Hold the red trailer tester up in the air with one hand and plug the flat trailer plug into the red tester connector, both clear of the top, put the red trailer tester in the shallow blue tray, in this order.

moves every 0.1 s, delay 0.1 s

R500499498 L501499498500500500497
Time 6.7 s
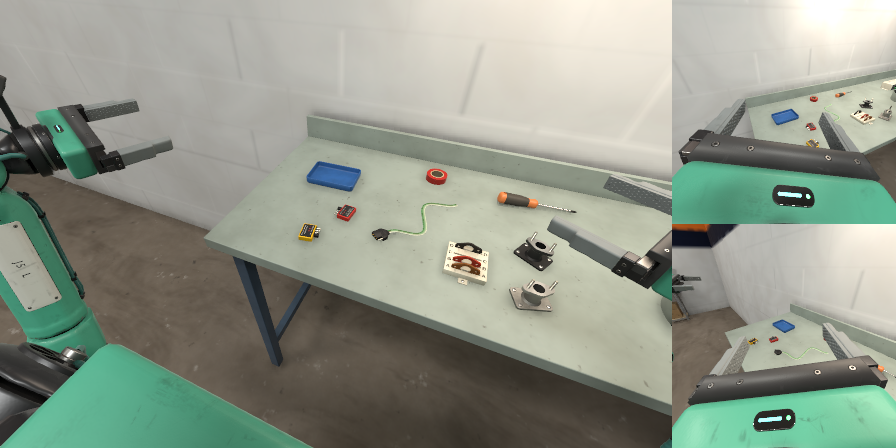C544 R579560323447507585584486553110e601644244 L426557369570507571568521430110e396638296

R500500499500499500500 L508502502496497500500
R498501501499498500500 L520508507488493500495
R497502504498497499500 L535516513481488499500
R496503506498496499500 L547523517476483499497e489485515
R495504506498496499500 L554527519475480499500e494480527
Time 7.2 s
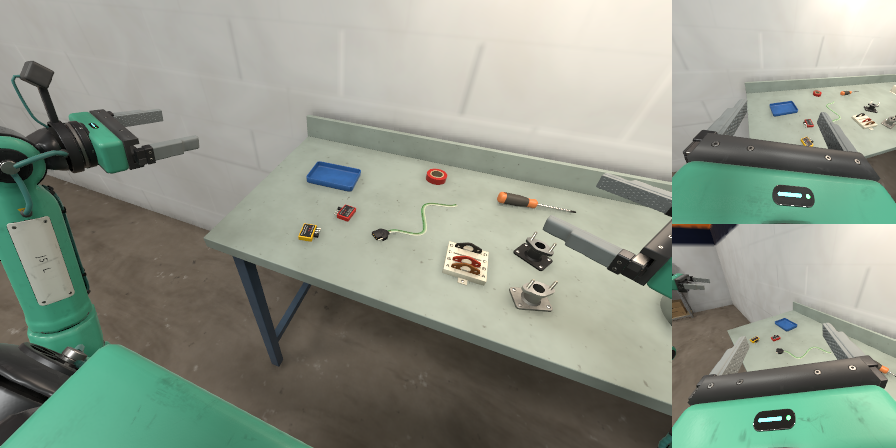C544 R578561325445509583582486556110e602643245 L437562373561522576577507436102e394636297

R494504506497496499500 L555528519476479498497e501477537
R493505507497495498500 L554529518479479498500e513479543
R493506508497494498500 L553530517480479498500e525481547
R492507510497493498500 L553531517481478498500e523473548
R490507511496493497500 L553531516482477498495e520465548
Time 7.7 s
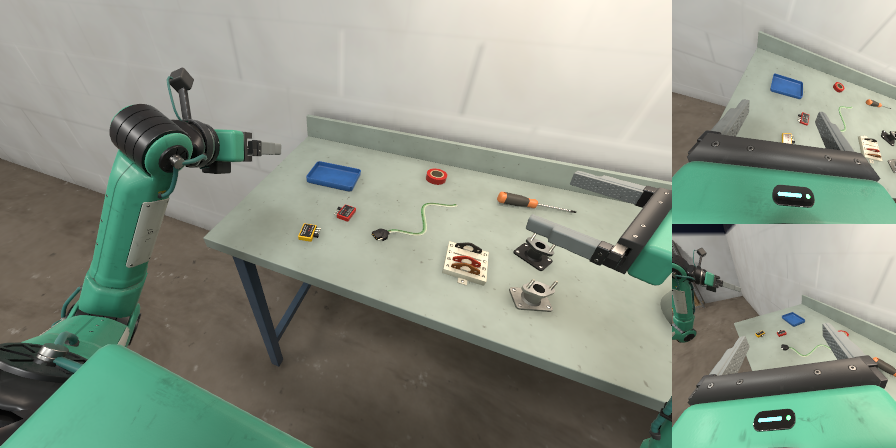C544 R574564329438515577576487564110e603641248 L465578383533552579594484471099e397626315

R489509513496493497500 L551533516484476499500e525464547
R489509513496492497500 L550534516485476499497e536469544
R489509513496492497500 L550536515486474499500e545471541
R490509512496492497500 L550536515486472500500e551470538
R490509512497493497500 L546536514488471501500e550465534
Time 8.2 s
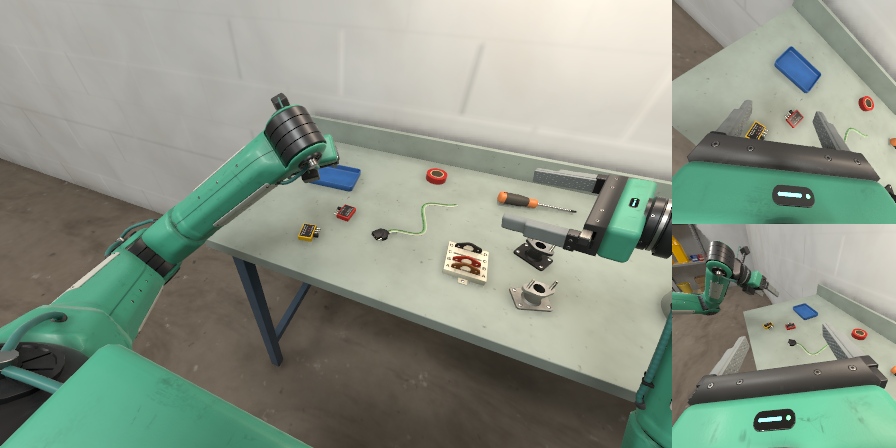C545 R568569337429524566565488575110e604637254 L491596392499573568596481521091e413609338

R490509511497493497500 L542536512489470501500e546453532
R491508511497494497500 L536536511490469502495e545446529
R491508510497494498500 L528535510491468504500e548448523
R492507510498495498500 L521532507493469505500e549459515
R493507508498495498500 L513525505496473504500e543471508
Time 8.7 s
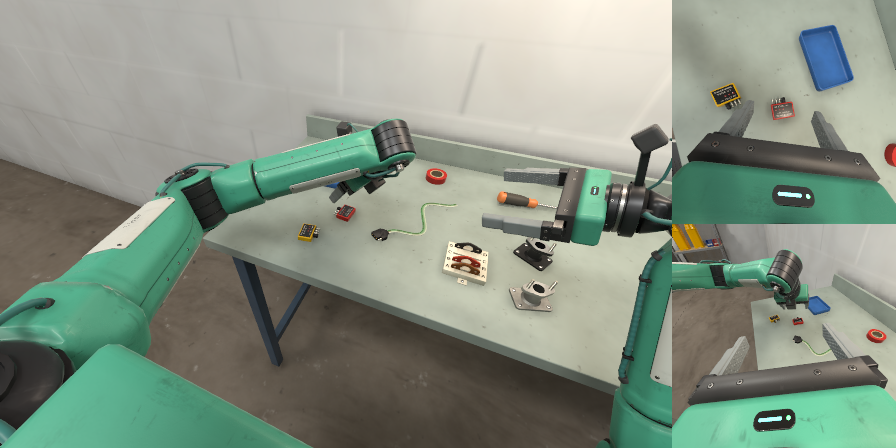C545 R563574343423531555555490583110e604634259 L510616398462582544570495571086e438586353

R494505506498496498500 L506520503498479503500e533480504
R495503504499497498500 L501516501499488502500e519486502
R496501502 L498512501e507492501
hold
hold
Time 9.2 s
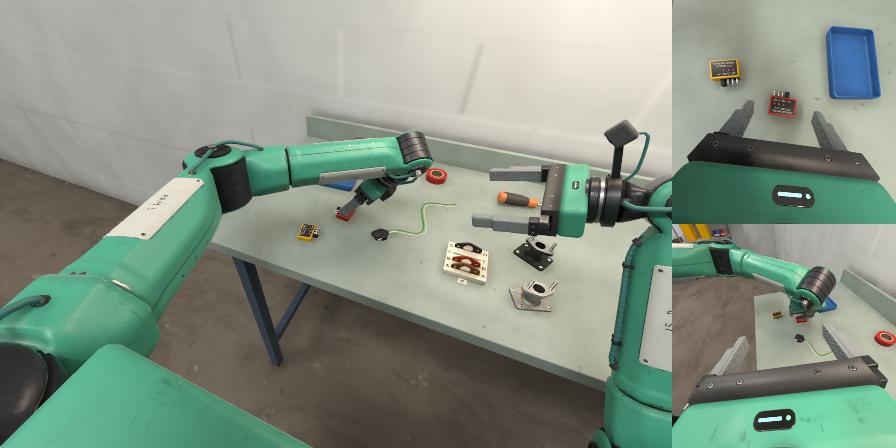C545 R561576346421534551550490586110e603632262 L512626400449580530550500587086e451576356

hold
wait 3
L499499498
R500498498 L499498498
hold
hold
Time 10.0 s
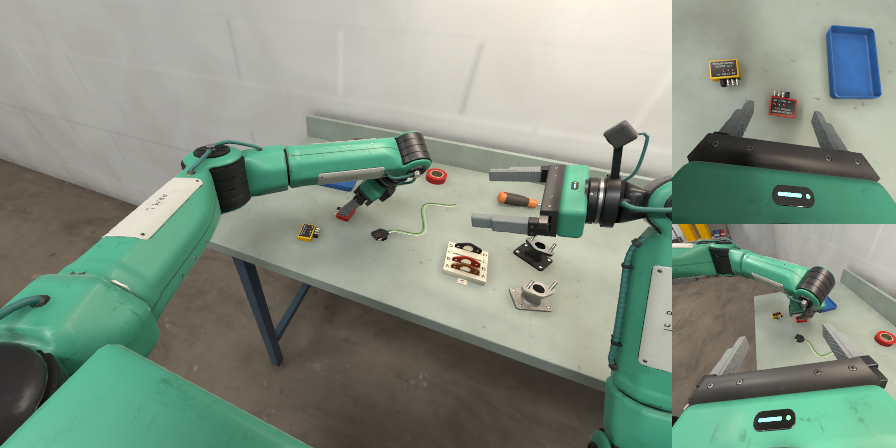C545 R561577346421534551551490586110e603632262 L512626400449581530550500587086e450576356

hold
L499507500499499500492e503498500
L497515501499499500483e504494501
L495519502500499500500e503493501
R499499499 L493518503500499499496e499497500
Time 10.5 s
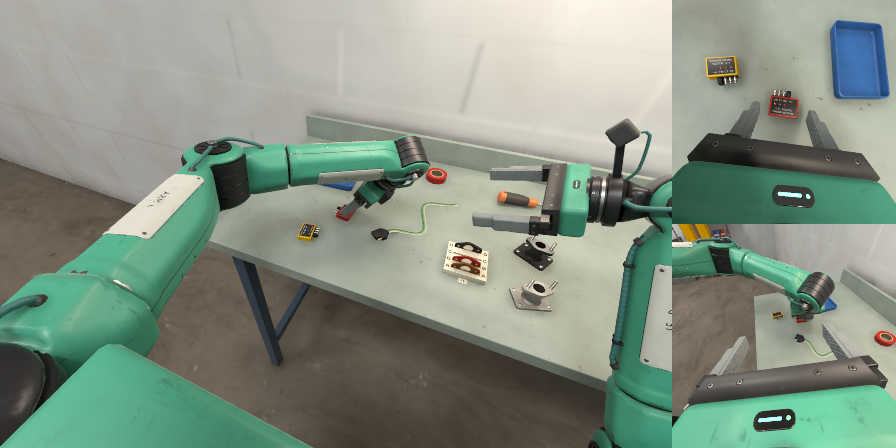C545 R561576346421534551551490586110e603632262 L511629400448581529549501587069e451574356

L493516502e499501500
L493513502
L496508501
L497504501
hold
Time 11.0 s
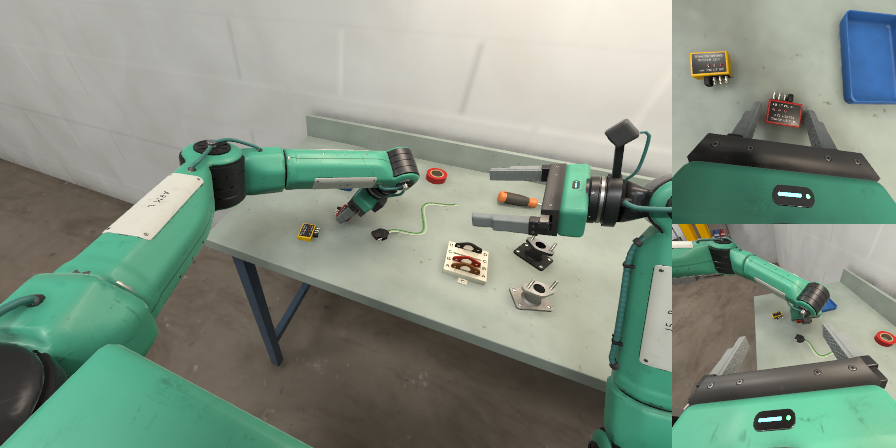C545 R561576346421534551551490586110e603632262 L508637402449581528549500587065e449574356

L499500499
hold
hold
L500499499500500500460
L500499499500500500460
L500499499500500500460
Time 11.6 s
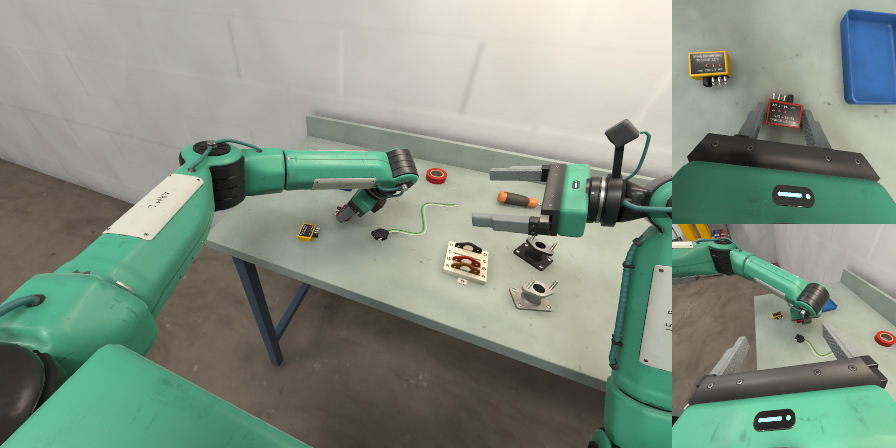C545 R561576346421534551551490586110e603632262 L508637402449581528549500587049e449574356

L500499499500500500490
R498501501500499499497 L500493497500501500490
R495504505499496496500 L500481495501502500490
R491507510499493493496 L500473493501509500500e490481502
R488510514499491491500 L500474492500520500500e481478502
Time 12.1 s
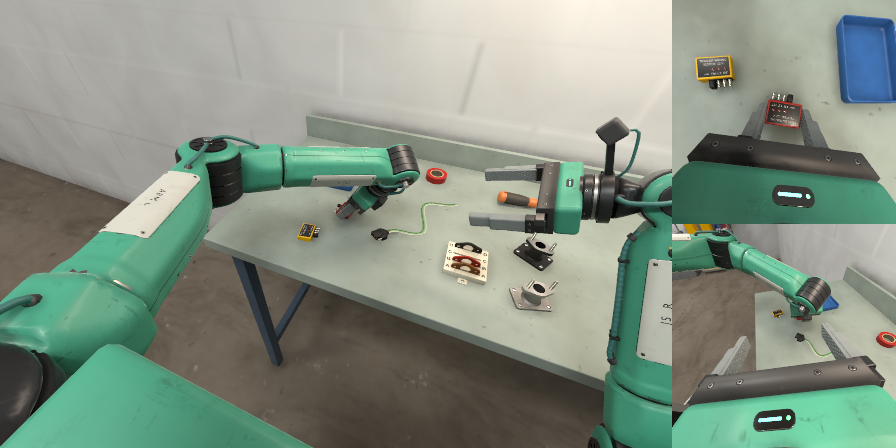C545 R560577347420536549548490587107e604631263 L508634401449581529550500587049e448573356

R486513517499491490497 L501479489500529501500e475480501
R486514518499491490500 L502482487500532501500
R488514518499490491496 L503482485500533500500
R489515518498490492500 L503483483499533500490
R488515518498491492497 L504483480500532500490
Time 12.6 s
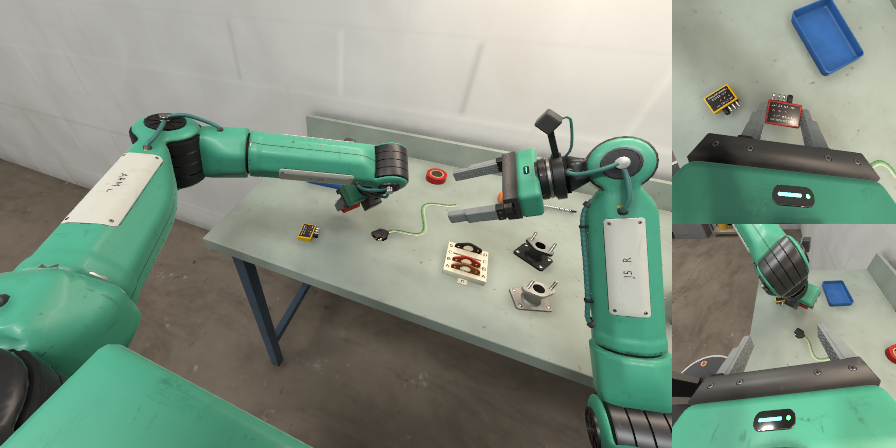C545 R553585357421552532529485595096e604623272 L510622395472581552588500548049e435563357

R488516517499491492500 L505485479500532500490
R489516517499491493497 L505486477500532500500e470490494
R489517517499491493500e489485518 L505487475500533500500e469490492
R489517516499491493496 L506488474500533500500e470493491
R490518516499491493500 L506490473499532500500e470495490
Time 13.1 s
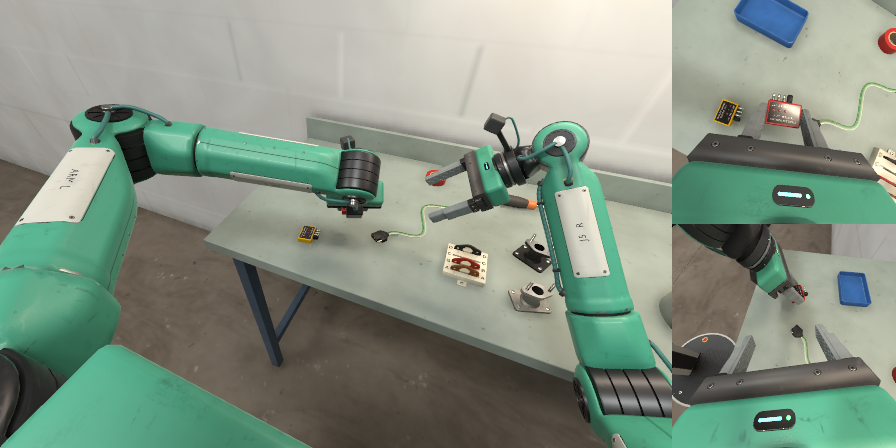C545 R547595367424562517510485598086e600614281 L512616383505581559600500490049e418557354

R490516516499491493497 L507488474499532500500
R491518515498490493500 L507490472500532500500
R490518514498490494496 L508491472500533500500
R490519514498490494500 L508492473500533500500e477496490
R491521513499490494497 L509493474499533500500e481494491
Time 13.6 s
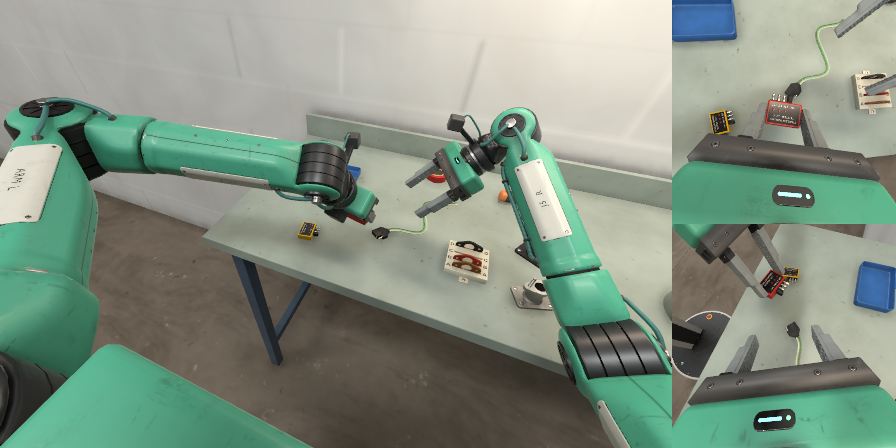C545 R542602376430571502490488599079e595605290 L516609370537581546577501436049e404554348

R491521512499489494500 L509494474499533500500e487497493
R491523510498488493496 L510496475500533500500e491500495
R491521508498488493500 L510496477500532499500e493498496
R492524505497488494497 L510498480500531499500
R493521504497488495500 L510497483500530500500
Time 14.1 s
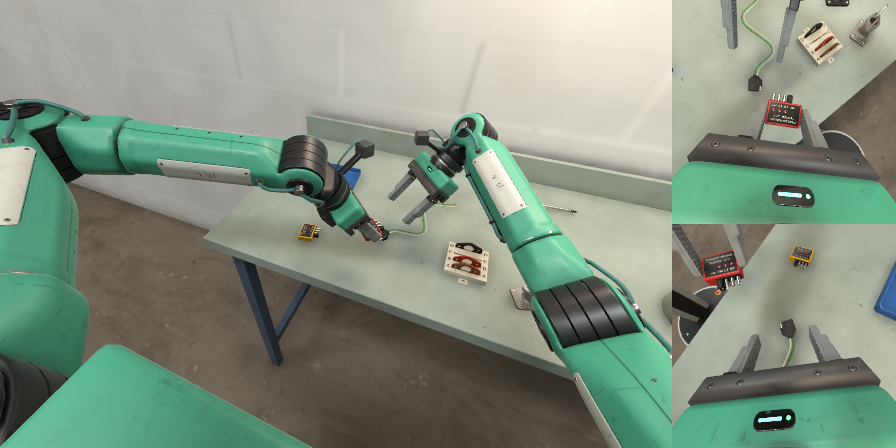C545 R537615382440578485469495595069e584593299 L520608357556581517529500404049e397552344

R494517501498490495500 L509498486500527500500
R496515498499493496500 L508500488500523500500
R497512497500496498500 L508500491500517500500
R498508497 L508500494500511500500
R499505497 L506500496500505500500
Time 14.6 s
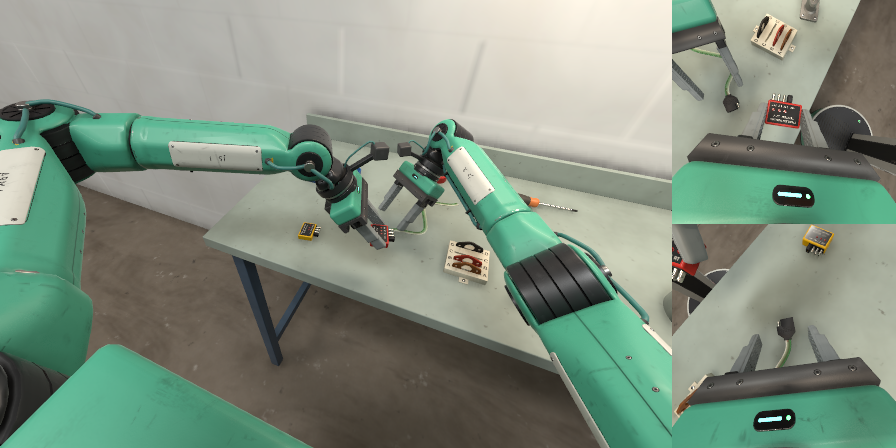C545 R534624383447581474456500590069e573583304 L525607352559581493489500401049e399554345

L503499498500502500500
hold
hold
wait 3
R501498496 L501499498
hold
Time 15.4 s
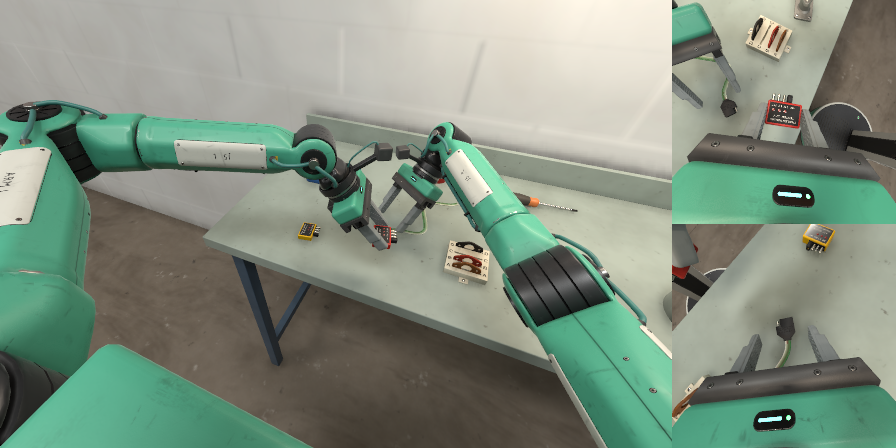C545 R534625383447581474456500590069e573584304 L525608351558581491485500401049e401554346

R501499496 L502499498
hold
hold
R499503499500498500491
R497508499500496500483
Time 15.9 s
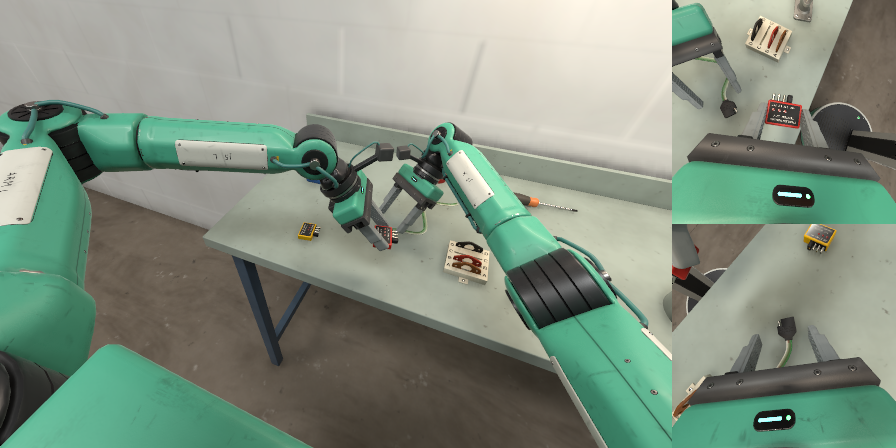C545 R534625383447581474456500590069e574585303 L526608351558581491485500401049e401554346

R495512497500496499500e477483505
R493515495500498499496e483492502
R494515493
R495513493500500500500
R497508494
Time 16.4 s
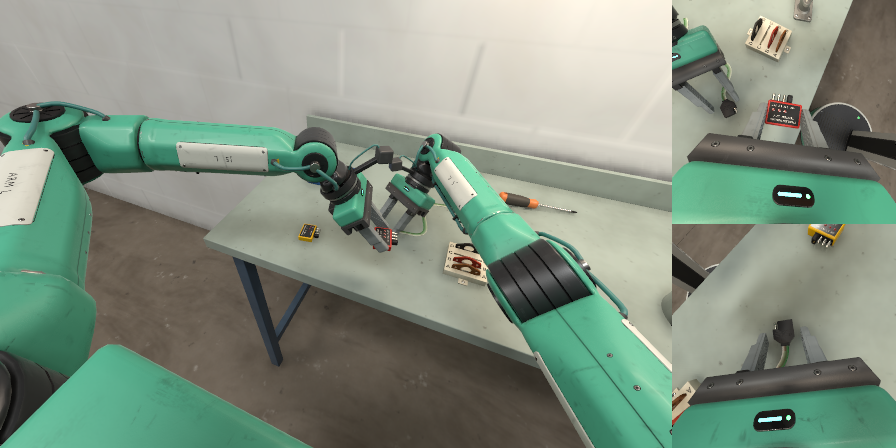C545 R531633382449581471452500588048e567583305 L526609351558581491485500401049e401555347

R497503496
R499501496
hold
L500500499
hold
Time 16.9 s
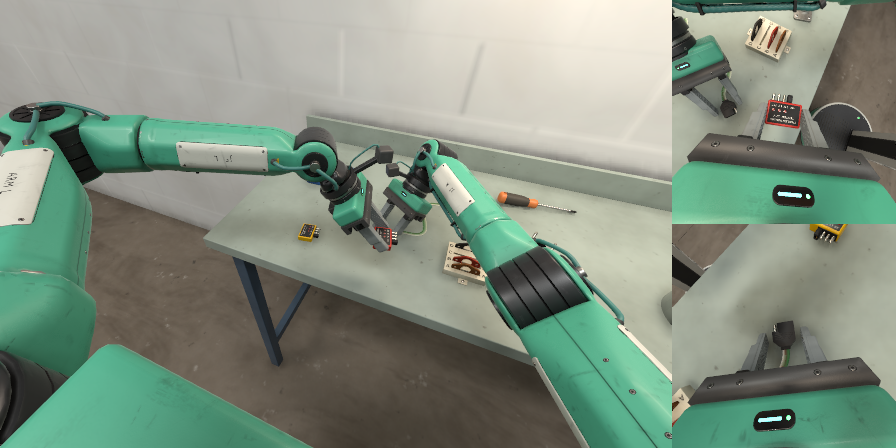C545 R530635382449581472452500588048e567585304 L526609351558581491485500401049e401555347

R500501496500500500460
R500501496500500500460
R500501496499500500460
R500500495499500500490
R501498495499500500490 L501499499
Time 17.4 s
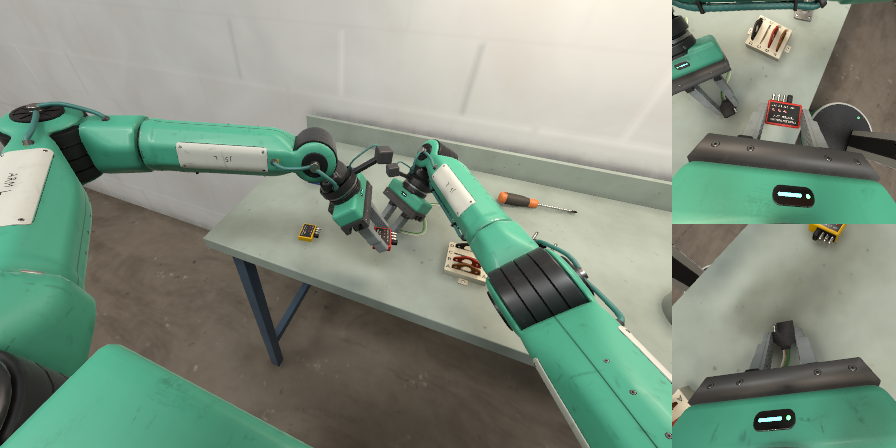C545 R530635382448581472452499588032e567585304 L526609351558581491486500401049e401555346

R503488494500500500490 L502499503
R505474494500502500500 L503498508
R512464491500508500500 L504498512
R518460488500513501500e543516487 L504499514
R526461482500517501500e550520482 L504499516
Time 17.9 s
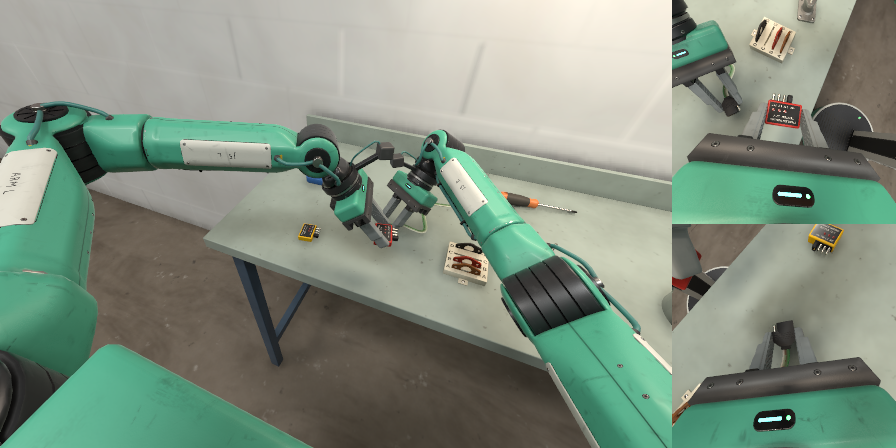C545 R532626380448581474456500590032e576590302 L527609354558581491485500401049e403555347

R533461478500519501500e556515477 L504499518
R535465475499521501500e555513474 L504499519
R533471474499523501500e548514472 L506499517
R524480478500522501500e533517475 L507499513
R512488485500519501500 L508499509
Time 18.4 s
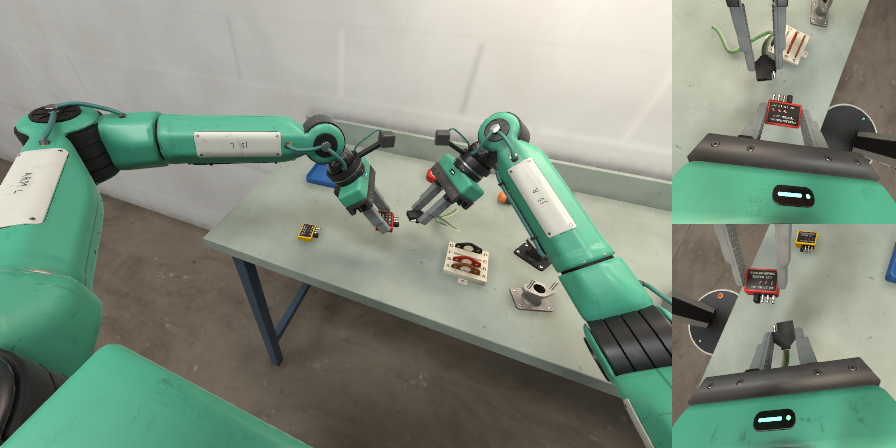C545 R546610371442581492486500599032e603599289 L528609363558581491485500401049e405556349

R501494492500515501500 L508499505
R494498497500510500500 L507499502
R493500499500505500500 L505499500
hold
R499499499
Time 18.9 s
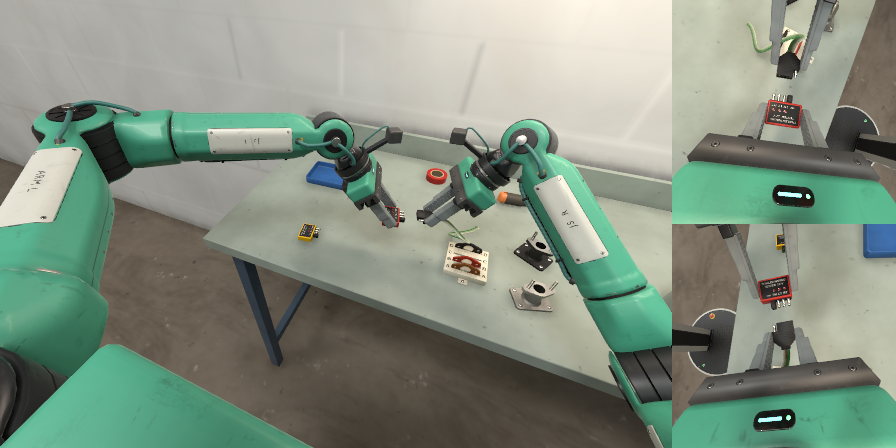C545 R549606366442581508514500599032e609605283 L532609367558581491485500401049e409556350

hold
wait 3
R500499500
hold
hold
hold
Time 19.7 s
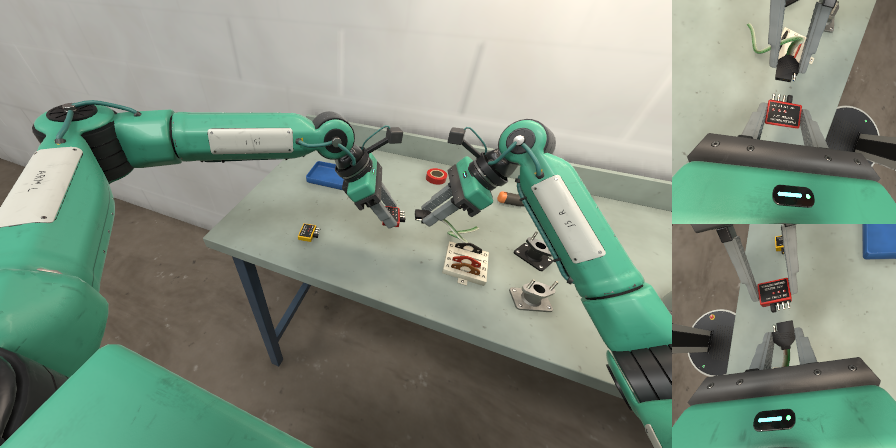C545 R548606366442581508514500599032e608604283 L532609367558581491485500401049e409556350

R497501500501501501500 L500498498
R493503501502502502500
R491503501
R492501501501501501500 L500499499
R493500500
R495500499
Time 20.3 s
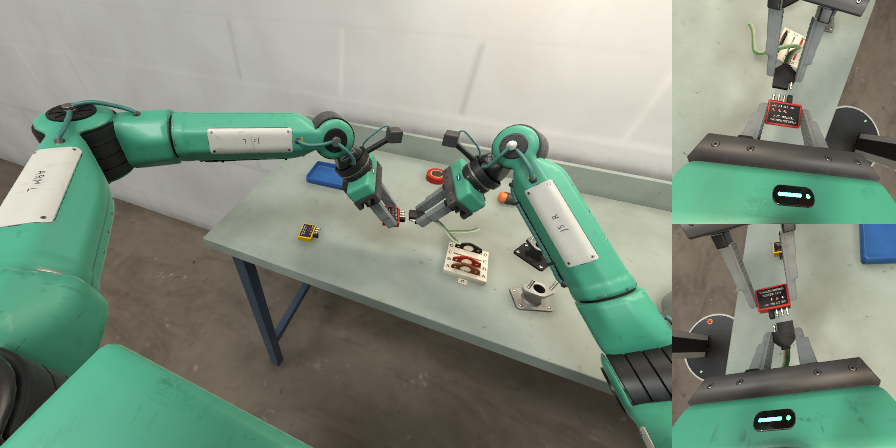C545 R545607367441580511516498599032e607606283 L532609367558581491485500401049e409556350

R497499499
R497499499
R496498499500500501500 L502499498
R495498499 L503499498
R496499499
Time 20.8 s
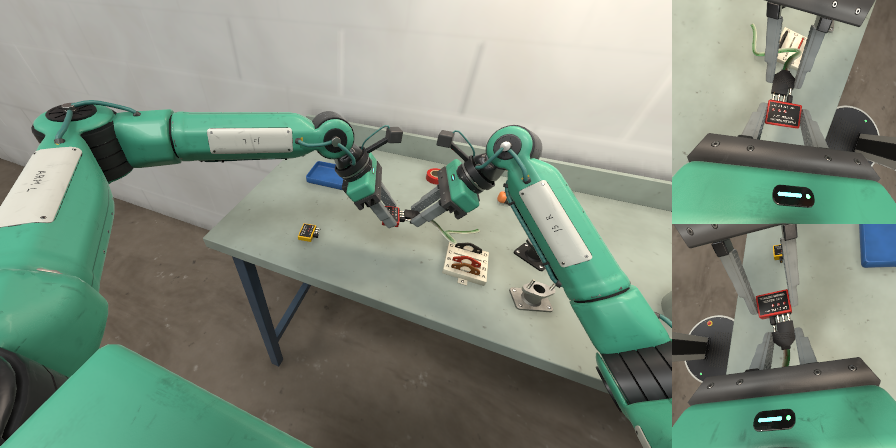C545 R543607368440579511516498599032e606606284 L532609367558581491486500401049e409556350

R497499499501500501500 L503499498
hold
hold
R495498499 L504499497500501498500
R492498499500499502500 L506499497
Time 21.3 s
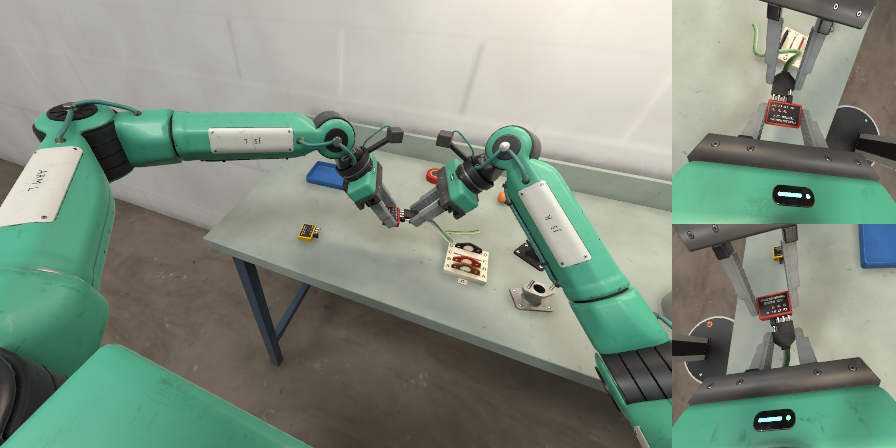C545 R543607368440579512517498599032e606607284 L532609367558581492486500401049e410556350

R490498499 L507498497
R489498499501500503500 L508498497500501498500
R488498499 L509498496500501497500
R487498499 L510499496
R486498499501499504500
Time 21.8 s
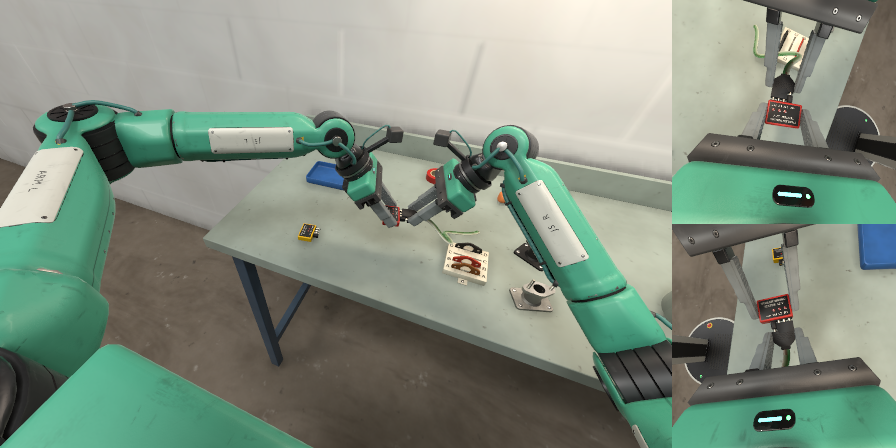C545 R541607368440579512517498598032e605606284 L532609368558581491485500401049e409556350

R485498499 L511499495
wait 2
R491499498501499503500 L508499496
R494499499500500502500 L506499497500500498500
R497499499500500501500 L503499498500500499500
R500499499500501500500 L501499499500500500500
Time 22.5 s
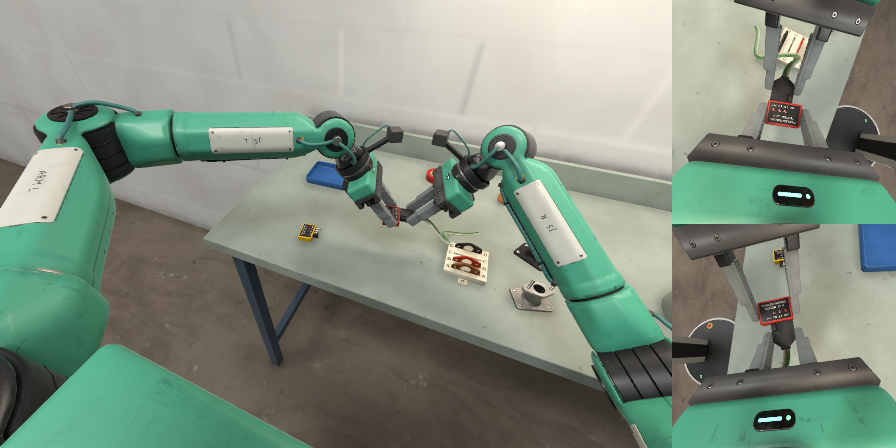C545 R541607368440579512517498599032e605606284 L532609368558581491485500401049e410556350

R501500498 L499499499500500501500
R503500498 L498499499
hold
hold
R502499499 L499499499
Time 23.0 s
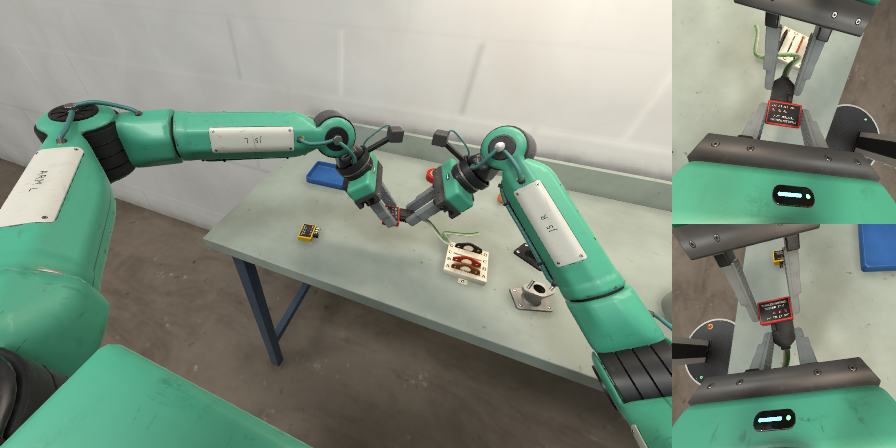C545 R540607368439579512517498598032e605606284 L532609368558581491485500401049e410556351

R501499499500500500531 L500499499500499500500
L501498499
hold
hold
R502498498
R508490497
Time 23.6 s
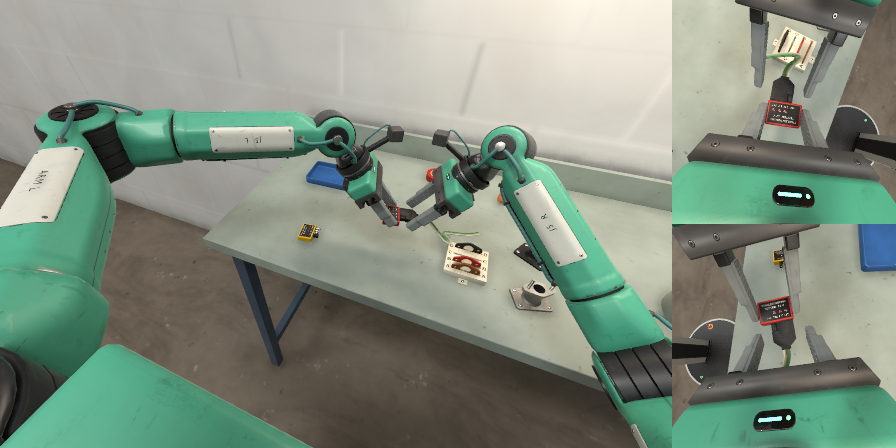C545 R541607368439579512517499599063e605606284 L532608368558581491486500401049e410556351

R515480496e505492502
R522470495e509487502
R525466494e511484502
R524468494e511483502
R520473495 L500499500501499500500
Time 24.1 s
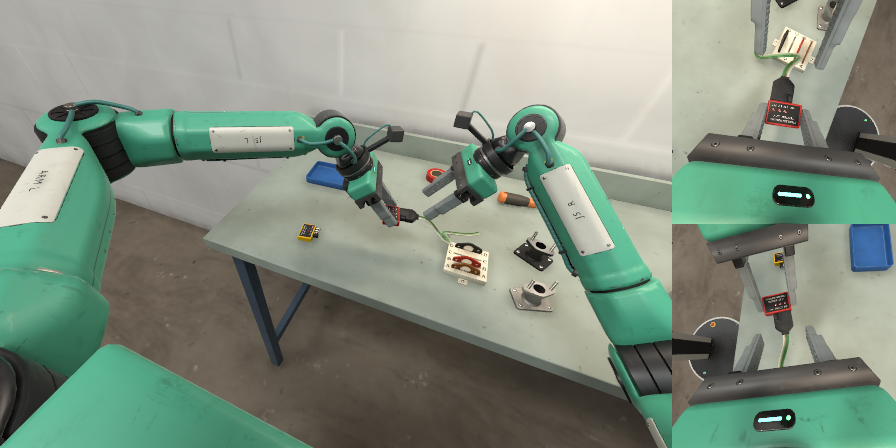C545 R549597367439579512517498598063e609602284 L532608368558581491485500401049e410556351

R514481496 L498499511500493500500
R510486497e509488500 L495499526500485499500e499495499
R505493498 L491500545500477499500e498495499
L488502558500471499500e501494500
R500499498 L486503565500469499500
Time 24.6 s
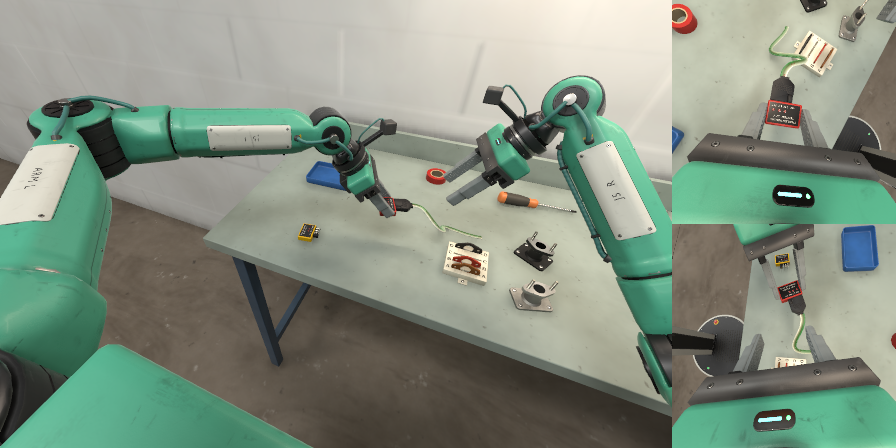C545 R556588365439579512517498598063e614596284 L530609378559581502505500400049e409554350

L484503567501469499500
L481505566501469499500
L479506565501470499500
L474509562501469499500
L469511559501468499500e514502505
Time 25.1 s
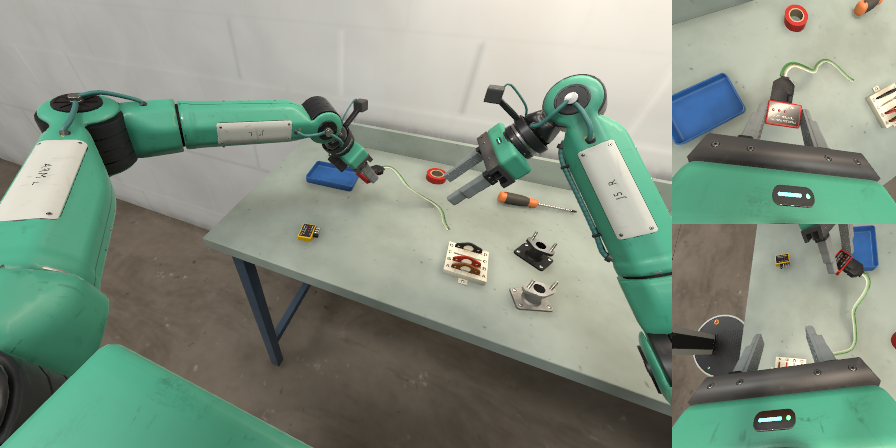C545 R556587365439579512517498598063e614595284 L523611410552580530552499414049e412553351

L466513550501469499500e512502504
L465513541501471500500e512503504
L467512528501476500500e506505502
L470510518501481500500e502505501
L476508510501489500500e499504500
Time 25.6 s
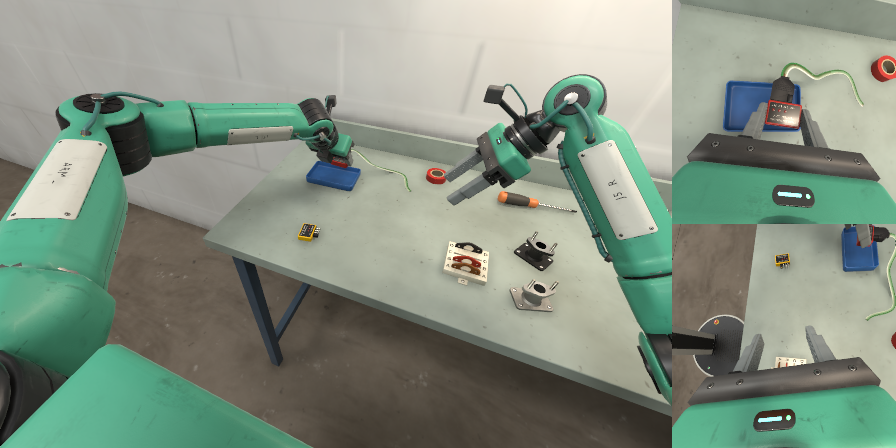C545 R556588365439579512517499598063e614595284 L505619438528579554590498456049e416554352

L484506504
L492503501
L497500499
hold
hold
